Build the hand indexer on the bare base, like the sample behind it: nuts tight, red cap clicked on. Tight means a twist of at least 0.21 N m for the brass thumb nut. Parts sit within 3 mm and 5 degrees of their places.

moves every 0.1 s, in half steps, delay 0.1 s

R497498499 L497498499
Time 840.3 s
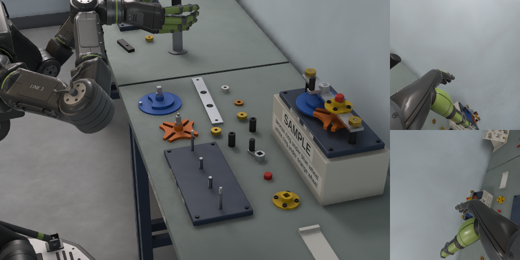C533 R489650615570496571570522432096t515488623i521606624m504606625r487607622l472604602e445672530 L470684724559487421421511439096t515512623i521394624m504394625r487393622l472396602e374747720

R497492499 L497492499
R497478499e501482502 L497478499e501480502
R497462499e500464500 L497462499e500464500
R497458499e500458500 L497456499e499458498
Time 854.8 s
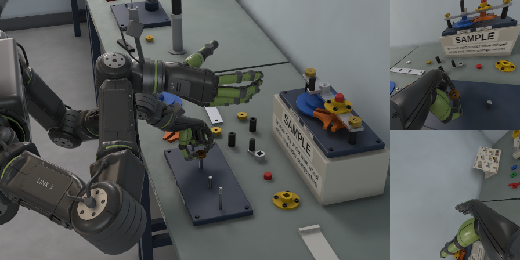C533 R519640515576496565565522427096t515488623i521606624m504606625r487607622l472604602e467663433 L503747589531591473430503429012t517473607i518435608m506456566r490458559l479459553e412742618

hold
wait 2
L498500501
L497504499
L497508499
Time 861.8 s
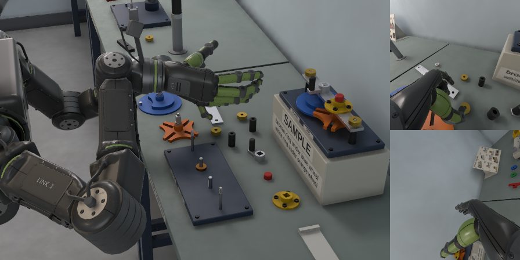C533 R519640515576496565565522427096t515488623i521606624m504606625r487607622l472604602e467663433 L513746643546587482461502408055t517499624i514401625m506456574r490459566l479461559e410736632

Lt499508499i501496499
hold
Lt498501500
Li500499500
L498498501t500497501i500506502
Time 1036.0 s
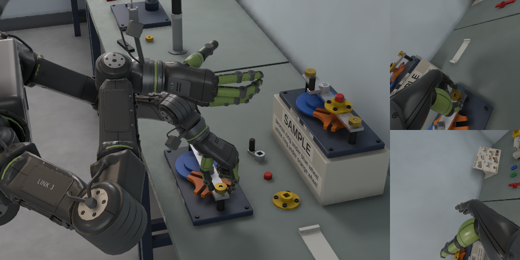C533 R519640515576496565565522427096t515488623i521606624m504606625r487607622l472604602e468663434 L513741548501600500404501526013t515473624i515432625m506456570r490458562l478459556e445716613

Lt498486497
Lt497486497i503513497
Lt497486496i504514496
Lt496485496i505514496
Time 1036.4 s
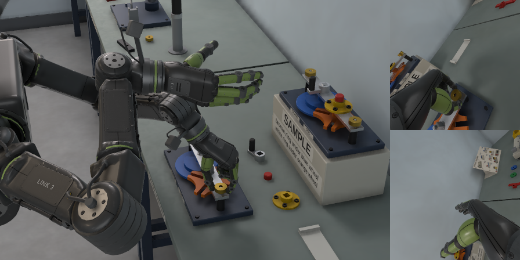C533 R519640515576496565565522427096t515488623i521606624m504606625r487607622l472604602e468663434 L513741548501600500404501526012t512472625i517433625m506456570r490458562l478459556e445716613

Lt497483497i505515496
Lt497482497i504515496
Lt499481497i503515496
Lt501481497i501515496
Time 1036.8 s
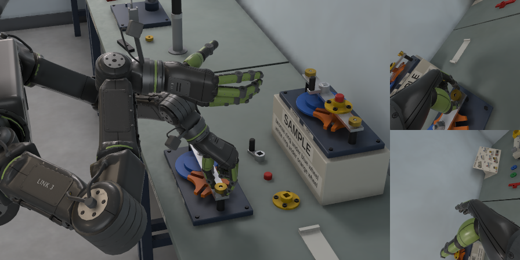C533 R519640515576496565565522427096t515488623i521606624m504606625r487607622l472604602e468663434 L513741548501600500403501526008t504469625i526437625m506456570r490458562l478459556e445716613

Lt503482498i499515496
Lt496497500i503501500
Lt495500500i504497501
Lt497502500i503495501
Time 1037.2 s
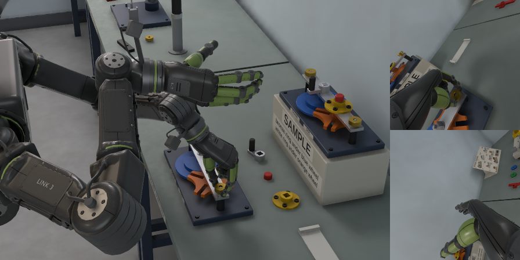C533 R519640515576496565565522427096t515488623i521606624m504606625r487607622l472604602e468663434 L513741548501600500404501526003t498467625i530441625m506456570r490458562l478459556e445716613

Lt503505500i498493500
Lt511508500i490491500
Lt517508500i484492500
Lt515505499i486496500
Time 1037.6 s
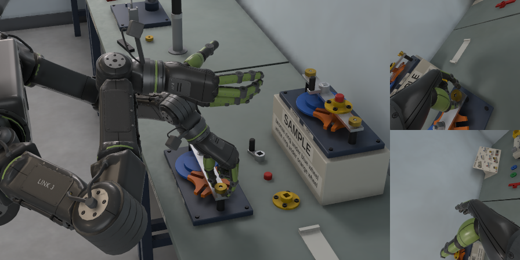C533 R519640515576496565565522427096t515488623i521606624m504606625r487607622l472604602e468663434 L514741548501600500404501526016t506474625i523430626m506456570r490458562l478459556e445716613

Lt509498499i492503499
Lt504490498i499510498
Lt502485497i502515497
Lt498486497i502514497
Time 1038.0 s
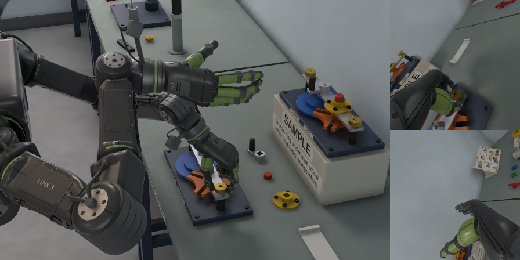C533 R519640515576496565565522427096t515488623i521606624m504606625r487607622l472604602e468663434 L513741548501600500404501526013t515472624i515433625m506456570r490458562l478459556e445716613

L498498501
Lt497486497i503514497
Lt496485497i504514496
Lt496484497i505514496
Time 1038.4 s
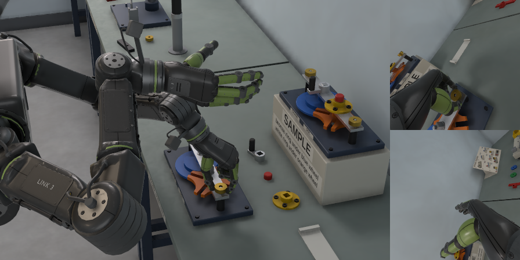C533 R519640514576496565565522427096t515488623i521606624m504606625r487607622l472604602e468663434 L513741548501600500404501526012t511472625i517434625m506456570r490458562l478459556e445716613

Lt497482497i505515496
Lt498481497i504515496
Lt500481497i502515496
Lt502481498i499515496
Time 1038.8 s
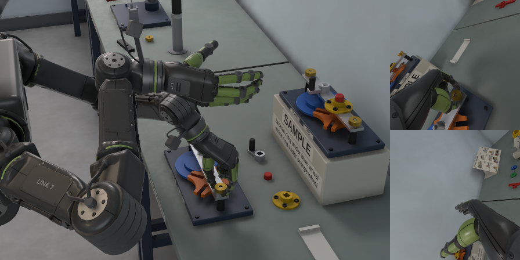C533 R519640515576496565565522427096t515488623i521606624m504606625r487607622l472604602e468663434 L513741548501600500404501526006t502468625i527438625m506456570r490458562l478459556e445716613

Lt496496500i503502500
Lt496499499i505499500
Lt496501499i505497500
Lt500503500i501495500
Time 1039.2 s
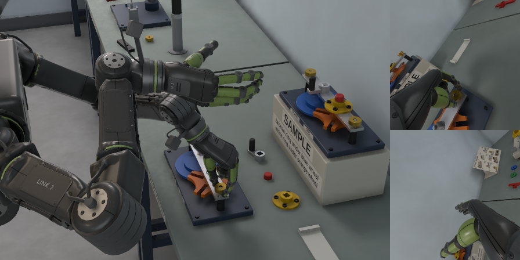C533 R519640515576496565565522427096t515488623i521606624m504606625r487607622l472604602e468663434 L514741548501600500403501526005t496467624i532439625m506456570r490458562l478459556e445716613

Lt507507500i493492500
Lt515509500i486491500
L496498501t517507500i484493500
Lt512501500i489499500
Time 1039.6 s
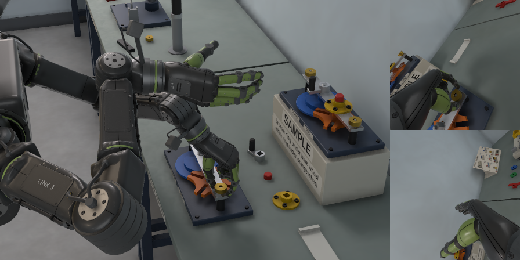C533 R519640515576496565565522427096t515488623i521606624m504606625r487607622l472604602e468663434 L513741548501600500404501526018t510475625i519429625m506456570r490458562l478459556e445717613

Lt506493499i496508499
Lt503486497i501515497
Lt501485497i502515497
Lt498486497i502514497
Lt497486497i503514497
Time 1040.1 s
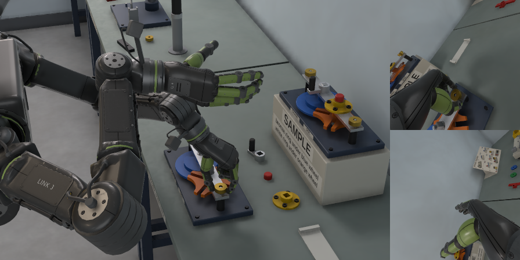C533 R519640515576496565565522427096t515488623i521606624m504606625r487607622l472604602e468663434 L513741548501600500404501526012t515472624i515433625m506456570r490458562l478459556e445717613

Lt496486496i504514496
Lt496485496i505515496
Lt497483497i505515496
Lt498482497i504515496
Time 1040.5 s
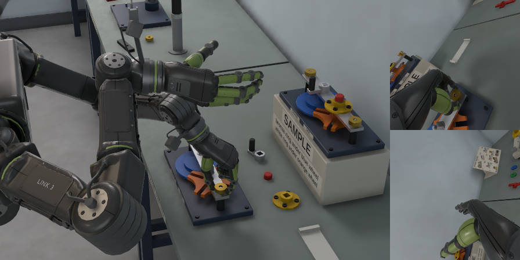C533 R519640515576496565565522427096t515488623i521606624m504606625r487607622l472604602e468663434 L513741548501600500404501526011t509471624i520434625m506456570r490458562l478459556e445717613

Lt499482498i502516496
Lt501482498i500515496
Lt503482498i498515496
Lt496498500i504500500
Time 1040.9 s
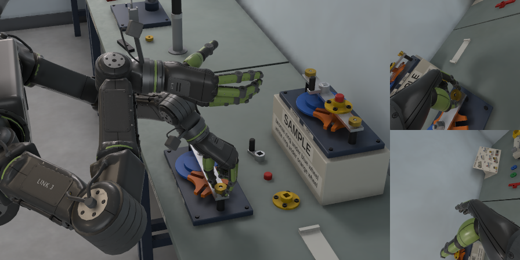C533 R519640515576496565565522427096t515488623i521606624m504606625r487607622l472604602e468663434 L513741548501600500404501526004t501467625i528439625m506456570r490458562l478459556e445717613

Lt495500499i505498500
Lt498502500i504496500
Lt504505500i497493500
Lt512509500i488491500
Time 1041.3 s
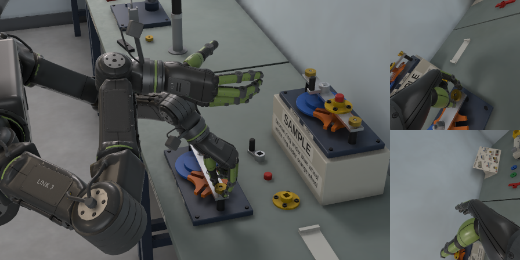C533 R519640515576496565565522427096t515488623i521606624m504606625r487607622l472604602e468663434 L513741548501600500403501526005t496467624i532438625m506456570r490458562l478459556e445717613

Lt517508500i483492500
Lt515504499i487497500
Lt509496499i494504499
Lt503488498i499512498
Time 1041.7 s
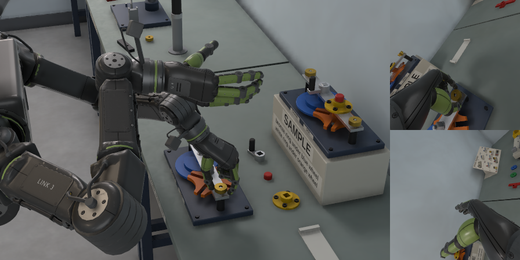C533 R519640515576496565565522427096t515488623i521606624m504606625r487607622l472604602e468663434 L513741548501600500404501526018t514475624i515429625m506456570r490458562l478459556e445717613

Lt501485497i502516497
Lt497486497
L498498501i503514497
Lt496486496i503514496
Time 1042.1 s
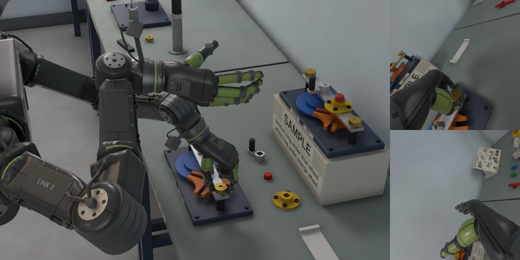C533 R519640515576496565565522427096t515488623i521606624m504606625r487607622l472604602e468663434 L513741548501600500404501526012t514472624i515433625m506456570r490458562l478459556e445717613

Lt496485497i504514496
Lt497484497i505515496
Lt497482497i505515496
Lt499481497i504515496
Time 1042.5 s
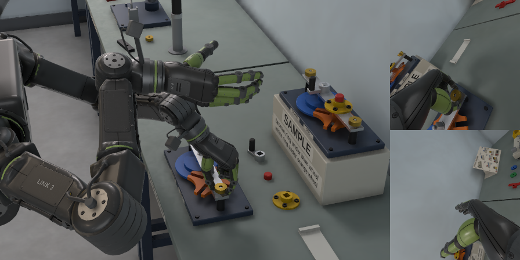C533 R519640515576496565565522427096t515488623i521606624m504606625r487607622l472604602e468663434 L513741548501600500404501526011t508471625i521435625m506456570r490458562l478459556e445717613

Lt500481497i501515496
Lt502482498i499515496
Lt496496500i503502500
Lt495500500i505499500
